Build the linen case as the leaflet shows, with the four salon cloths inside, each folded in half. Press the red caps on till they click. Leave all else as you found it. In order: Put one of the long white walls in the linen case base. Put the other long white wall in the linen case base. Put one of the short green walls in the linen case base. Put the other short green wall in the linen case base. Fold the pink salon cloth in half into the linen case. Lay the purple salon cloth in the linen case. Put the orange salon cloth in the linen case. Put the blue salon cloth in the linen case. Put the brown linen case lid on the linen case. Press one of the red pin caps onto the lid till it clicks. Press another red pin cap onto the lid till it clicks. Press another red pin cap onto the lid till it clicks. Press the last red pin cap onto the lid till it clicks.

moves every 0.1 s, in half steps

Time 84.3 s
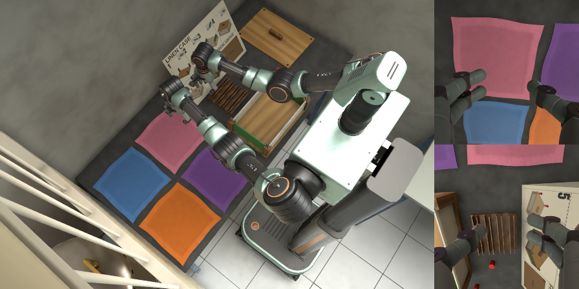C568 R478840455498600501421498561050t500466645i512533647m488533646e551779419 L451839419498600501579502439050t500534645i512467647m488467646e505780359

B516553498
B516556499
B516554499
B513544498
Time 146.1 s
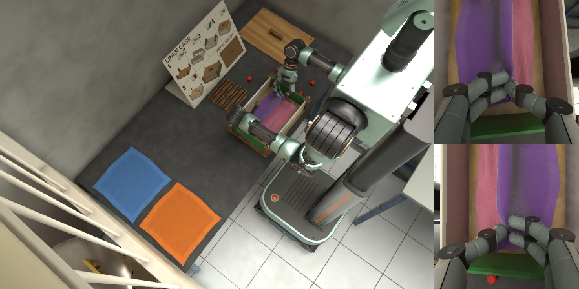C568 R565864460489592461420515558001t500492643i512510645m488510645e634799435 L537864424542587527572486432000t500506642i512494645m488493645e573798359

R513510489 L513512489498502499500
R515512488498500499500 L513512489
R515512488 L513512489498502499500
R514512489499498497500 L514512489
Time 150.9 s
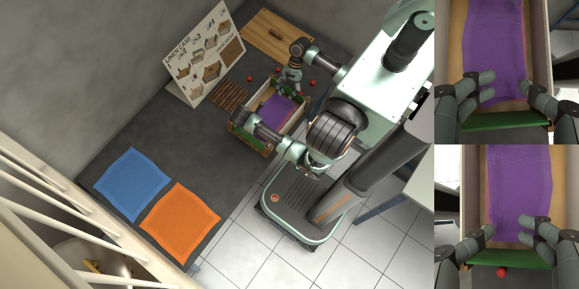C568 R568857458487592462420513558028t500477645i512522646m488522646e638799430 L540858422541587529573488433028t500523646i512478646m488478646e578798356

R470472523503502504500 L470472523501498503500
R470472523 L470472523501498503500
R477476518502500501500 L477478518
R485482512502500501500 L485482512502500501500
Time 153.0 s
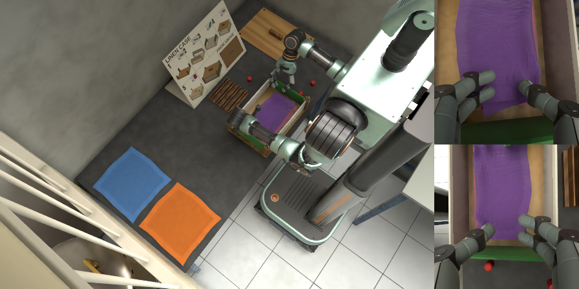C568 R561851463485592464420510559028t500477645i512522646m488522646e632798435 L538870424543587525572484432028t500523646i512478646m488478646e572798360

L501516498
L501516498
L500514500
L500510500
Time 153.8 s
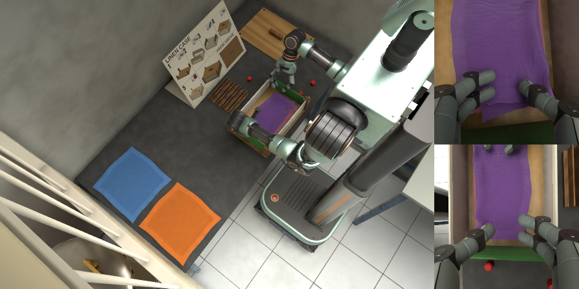C568 R561851463485592464420510559028t500477645i512522646m488522646e632798435 L538876424543587525572485432028t500523646i512478646m488478646e570798360

L503504499
L503504499
hold
hold
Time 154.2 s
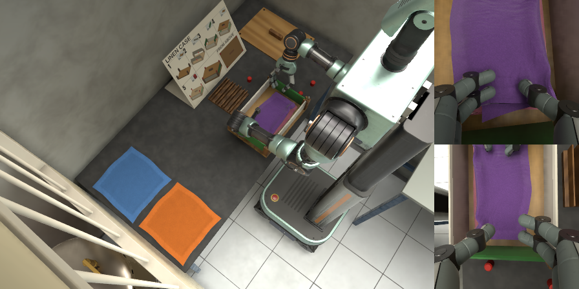C568 R561851463485592464420510559028t500477645i512522646m488522646e632798435 L538876424542587525572485432028t500523646i512478646m488479647e570798360

hold
L504500497
Lm500498500
L505500496
L508502493
L509502491m500499501
L509500491
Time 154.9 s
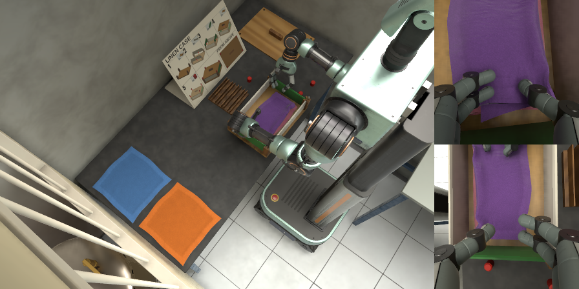C568 R561851463485592464420510559028t500477645i512522646m488522646e632798435 L539877423542587525572485432029t500523646i512478646m488477646e571798359

L509500491
L510500489
L510502489m500502500
L510502489
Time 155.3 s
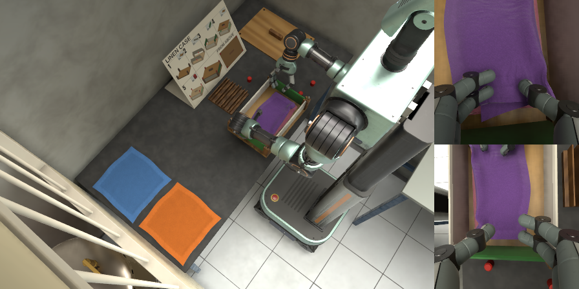C568 R561851463485592464420510559028t500477645i512522646m488522646e632798435 L540876422542587525572485432029t500523646i512478646m488476647e572798358

L509502491
L510500489m500502500
L510500489
L510502489
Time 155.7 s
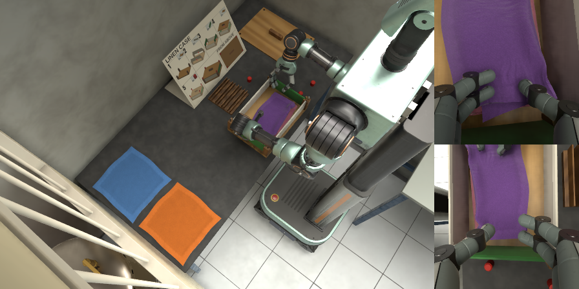C568 R561851463485592464420510559028t500477645i512522646m488522646e632798435 L541876421542587525572485432028t500523646i512478646m488477647e574798357

L507502490m500502500
hold
L505500496
Lm500501499
hold
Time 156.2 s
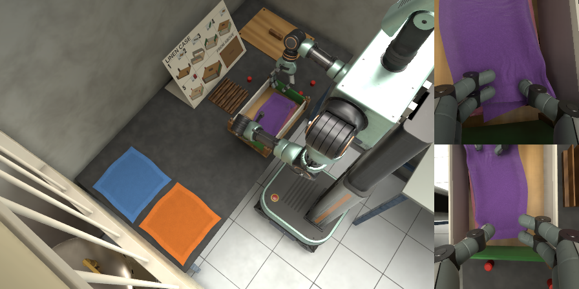C568 R561851463485592464420510559028t500477645i512522646m488522646e632798435 L542877420542587525572485432028t500523646i512478646m488479646e575798356

hold
L501500498
L500500500
L496500503m500501501
L495500506m500500501
L494500508
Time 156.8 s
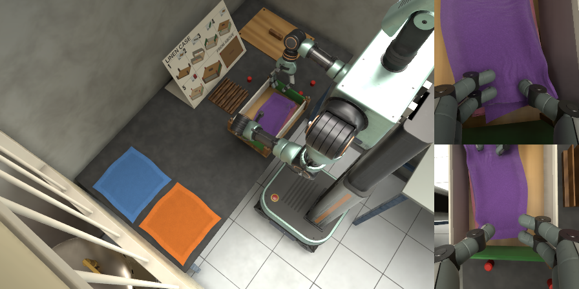C568 R561851463485592464420510559028t500477645i512522646m488522646e632798435 L542877420542587525572485432026t500523646i512478646m488481646e573798357

L494500508m500497501
L494500508m500496501
L494500508m500495502
L494500508m500494502
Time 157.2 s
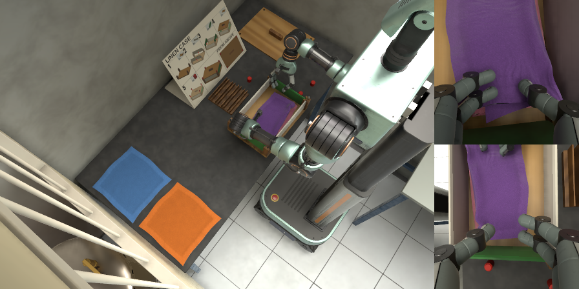C568 R561851463485592464420510559028t500477645i512522646m488522646e632798435 L540877422542587525572485432026t500523646i512478646m488482646e572798358

L494498508
L494498508m500493502
L495500506
L495500506m500493501
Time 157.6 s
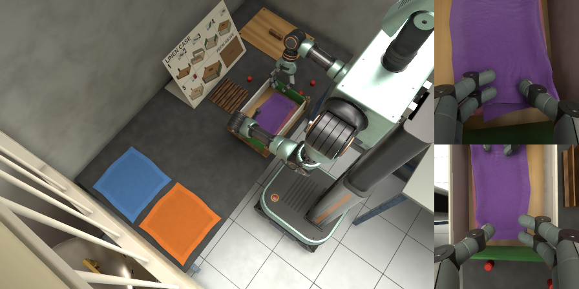C568 R561851463485592464420510559028t500477645i512522646m488522646e632798435 L539877424542587525572485432027t500523646i512478646m488480646e570798360

Lm500493501
L499500502
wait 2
Lm500494502
hold
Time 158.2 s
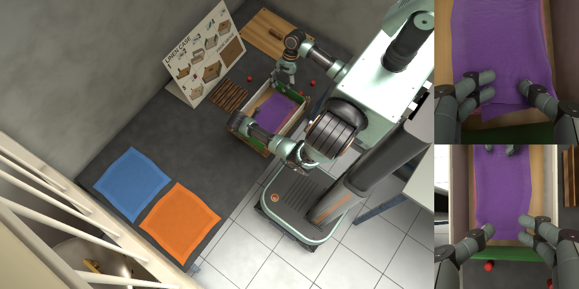C568 R561851463485592464420510559028t500477645i512522646m488522646e632798435 L538877424542587525572485432028t500523646i512478646m488478646e569798360

L501496498
L501492498
L503488499
L503484499m500496501
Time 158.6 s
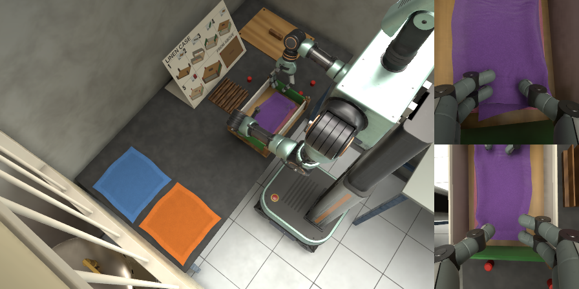C568 R561851463485592464420510559028t500477645i512522646m488522646e632798435 L538875424542587525572485432030t500523646i512478646m488474648e570798360

L503482499m500498500
L501478498m500500499
L497472501502500501500m500503499
L494462503504498502500m500504499
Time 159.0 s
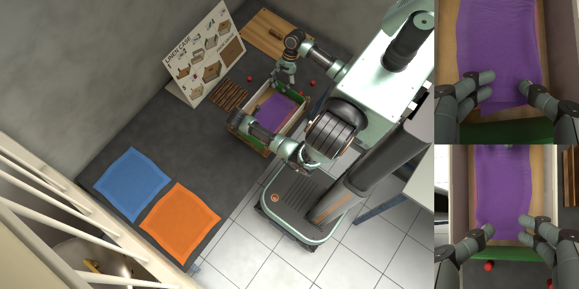C568 R561851463485592464420510559028t500477645i512522646m488522646e632798435 L537870425542587526572486432030t500523646i512478646m488475647e571798360

L492456507504498502500
L490454506504498502500
L489452508504498502500
L489452508504498502500m500501500
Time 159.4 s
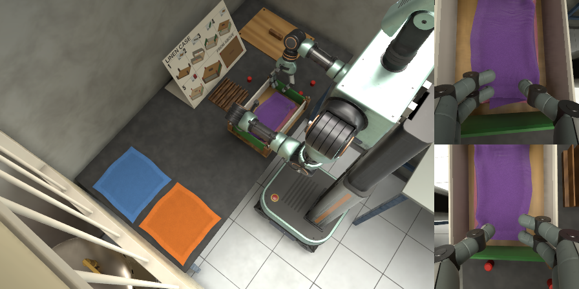C568 R561851463485592464420510559028t500477645i512522646m488522646e632798435 L535861426540587529573488433028t500523646i512478646m488477647e572798359

L489452508504498502500
L490454506504498502500
L491460504504498502500
L494470503
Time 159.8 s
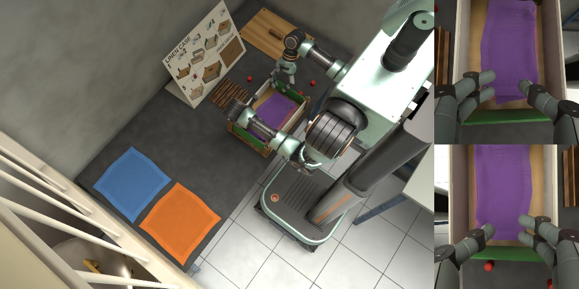C568 R561851463485592464420510559028t500477645i512522646m488522646e632798435 L533852428538587531574491434028t500523646i512478646m488478647e573798360

hold
L500494500
hold
hold
R491490509 L491492509
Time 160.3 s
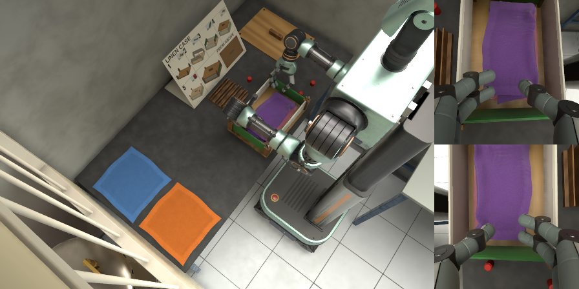C568 R561851463485592464420510559028t500477645i512522646m488522646e632798435 L532851428538587531574491434028t500523646i512478646m488478647e572798360

R477482518 L476484519
R461472532502500501500 L461474532
R449468541 L449468541499500502500
R444462547 L445460546496500503500
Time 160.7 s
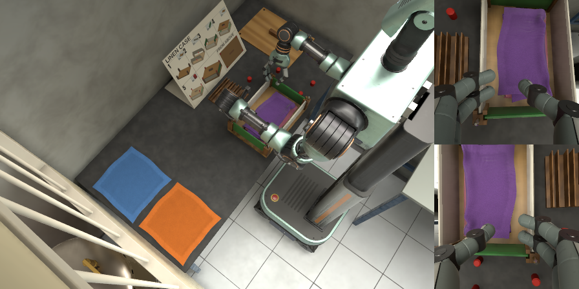C568 R552846470485592465420510559028t500477645i512522646m488522646e625797441 L523846435538587531574491434028t500523646i512478646m488478647e565797366

R445458546 L445458546496500503500
R446456544 L447456545494500503500
R449456541500500500500 L449456541493500505500
R449454541 L450454544492500507500
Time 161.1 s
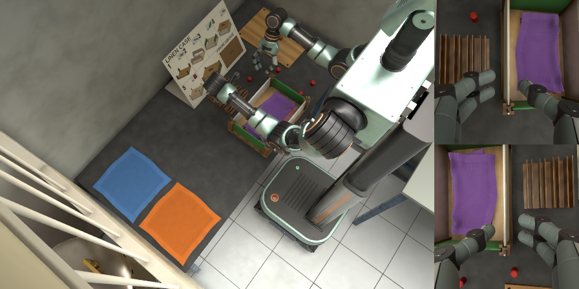C568 R542838479485592464420510559028t500477645i512522646m488522646e614793451 L513838443536589527574490434028t500523646i512478646m488478647e553792376

R447454540498500499500 L448454543492502507500
R444456534 L446454539491502509500
R442460521498502499500 L447458533489502512500
R436460501497506501500 L445460528489506517500
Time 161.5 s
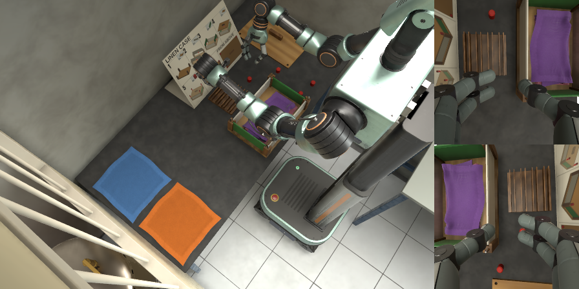C568 R528829486486592463421512560028t500477645i512522646m488522646e603785460 L500829452530594519574490434028t500523646i512478646m488478647e543784386

R436460485497508501500 L444460521490508520500
R435462478496508500500 L444460516492508520500
R431462476496508500500 L444460516491508522500
R431464476496510500500 L443462518491510522500
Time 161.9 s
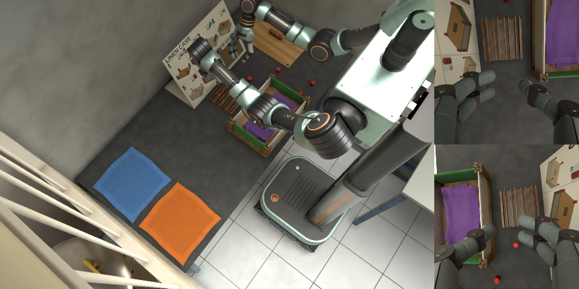C568 R516822482484591461424514563028t500477645i512522646m488522646e592777462 L490822456518598512571495430028t500523646i512478646m488478647e536775393

R432464478496510500500 L443462518491510522500
R432462478496508500500 L443462518491508522500
R436464480497508501500 L446464517490508520500
R448470480497508501500 L457468514492506516500
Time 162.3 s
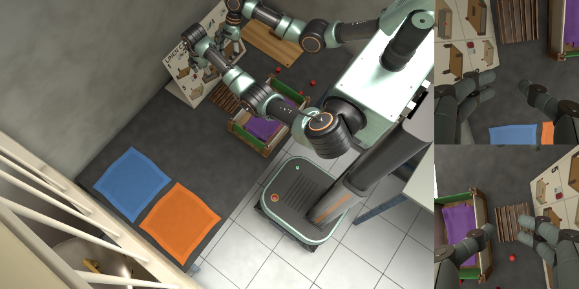C568 R500815478482590459429516568028t500477645i512522646m488522646e582767463 L476814460503600503566500425028t500523646i512478646m488478647e530765399

R463476485497506501500 L469474508495504513500
R482486491 L485486503498502508500
hold
hold
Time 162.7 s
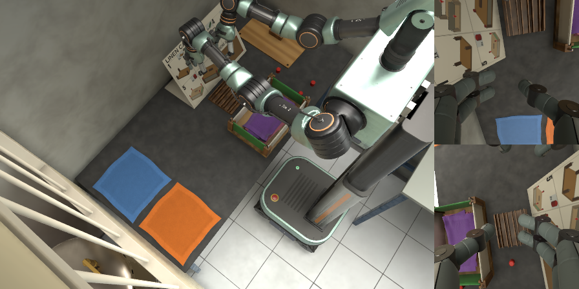C568 R496813476481589459430517569028t500477645i512522646m488522646e579761464 L472812461499600501565502424028t500523646i512478646m488478647e527760401

hold
hold
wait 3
B500503500
B500512501
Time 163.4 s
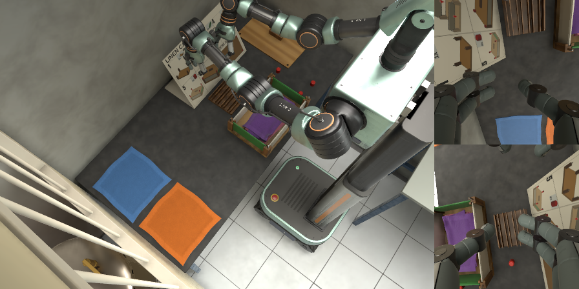C568 R496813476481589459430517569028t500477645i512522646m488522646e579761464 L472812461499600501566502424028t500523646i512478646m488478647e527760401

B500526503
B500541504
B500552506
B500561507
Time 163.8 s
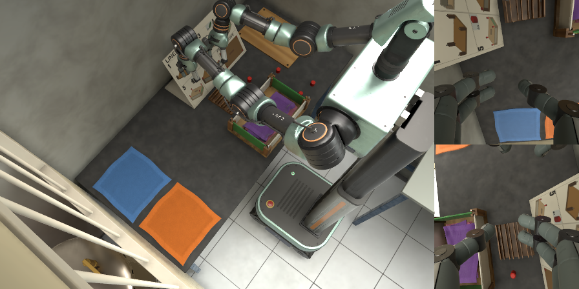C568 R487813464481589458429517568028t500477645i512522646m488522646e569761452 L463812449498600501566502425028t500523646i512478646m488478647e518760389

B499565508
B499565507
B499563507
B500557506
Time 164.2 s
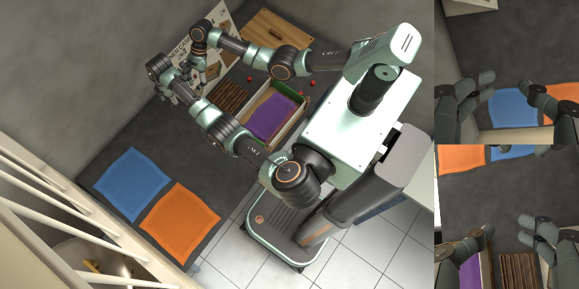C568 R470813441482589458428517567028t500477645i512522646m488522646e551761429 L446812425499600502568502426028t500523646i512478646m488478647e502760365

B500547505
B500536504
B500523503
B499510502
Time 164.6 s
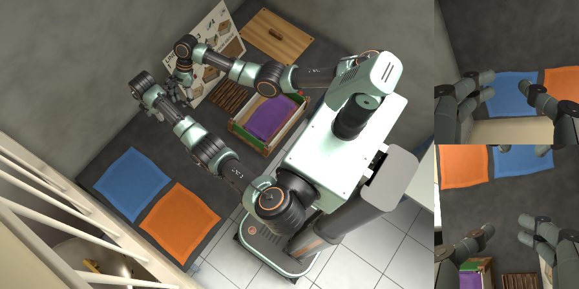C568 R457813424483589458427517566028t500477645i512522646m488522646e541761416 L433812407499600502569502427028t500523646i512478646m488478647e492760351

B494505503
B485509506
B474518509
B465526512
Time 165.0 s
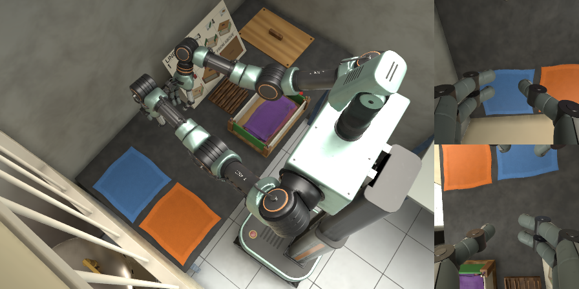C568 R459813419483589457426517565028t500477645i512522646m488522646e542762409 L436813403499600500570501428028t500523646i512478646m488478647e494761344

L499494475502500501500 B456533516
B449537519
B445539521
B445539521
